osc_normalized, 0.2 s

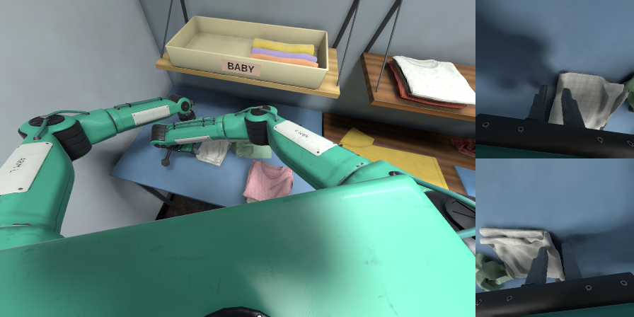R 567 119 32, 17 -38 -91, 43 86 -28, 22. L 657 81 30, -9 -24 -97, -39 -88 26, 22. Base. Camera 122 -11 687, 49 -9 -87, -18 -98 0

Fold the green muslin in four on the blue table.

[0.012, 0.019, 0.167, 0.000, 0.000, 0.000, 0.60, 0.019, 0.043, 0.146, 0.000, 0.000, 0.000, 0.61, 0.000, 0.000, 0.000]
